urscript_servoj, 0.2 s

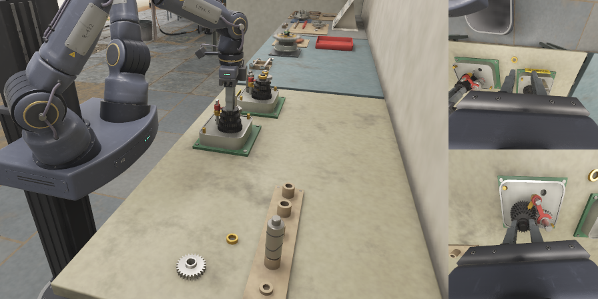R joints -49 53 -6 77 -10 65 43, 421 136 975, 0 0 -100, -11 99 0, 25. L joints -23 -14 -35 113 -29 76 -6, 285 376 1065, 0 0 -100, 1 100 0, 33. Torso joints 518. Base. Camera 679 -784 1358, -25 84 -49, 96 29 0
servoj([-0.8488, 0.9202, -0.1074, 1.3417, -0.1766, 1.1340, 0.7540]) # right
rq_move(198) # right
servoj([-0.3938, -0.2510, -0.6191, 1.9773, -0.5028, 1.3187, -0.1071]) # left
rq_move(178) # left
set_torso([0.518])
set_base([0.000, 0.000, 0.0000])

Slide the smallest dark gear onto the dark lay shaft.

servoj([-0.8488, 0.9205, -0.1074, 1.3438, -0.1766, 1.1330, 0.7543]) # right
rq_move(170) # right
set_base([0.000, 0.000, -0.0001])
